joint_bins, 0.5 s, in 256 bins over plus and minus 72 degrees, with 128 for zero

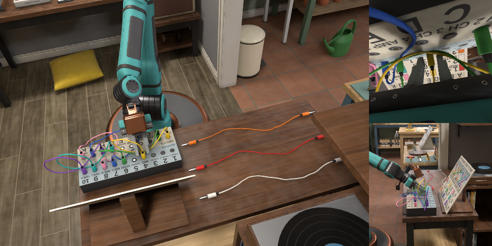R joints 0 -28 143 52 19 -62, 513 55 872, 78 26 -58, -31 95 0, 26. Camera 1148 280 1726, -67 -7 -74, -5 100 -6

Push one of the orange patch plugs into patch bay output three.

134 120 126 114 142 139 60
